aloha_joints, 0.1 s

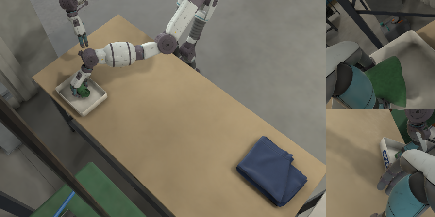R joints 72 43 -38 97 76 -76 -25, 759 -207 135, 0 0 -100, 50 86 0, 50, tips 21 23 153, 30 93 154, 6 93 154. L joints 84 7 -45 57 20 -70 35, 986 14 48, -1 1 -100, -100 -2 1, 30, tips 22 -35 153, 30 -84 155, 6 -86 155. Torso joints 451. Base. Camera 1382 1109 1677, -34 -34 -88, -68 73 -2
[1.463, 0.118, -0.780, 0.991, 0.351, -1.219, 0.607, 0.25, 0.022, -0.035, 0.153, 0.030, -0.084, 0.155, 0.006, -0.086, 0.155, 1.262, 0.758, -0.656, 1.690, 1.325, -1.333, -0.440, 0.42, 0.021, 0.023, 0.153, 0.030, 0.093, 0.154, 0.006, 0.093, 0.154, 0.451, 0.000, 0.000, 0.000]

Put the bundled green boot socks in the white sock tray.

[1.457, 0.116, -0.780, 0.982, 0.346, -1.204, 0.607, 0.24, 0.022, -0.036, 0.153, 0.030, -0.083, 0.154, 0.006, -0.087, 0.155, 1.262, 0.758, -0.656, 1.690, 1.325, -1.333, -0.439, 0.42, 0.022, 0.023, 0.153, 0.030, 0.094, 0.154, 0.005, 0.094, 0.154, 0.451, 0.000, 0.000, 0.000]
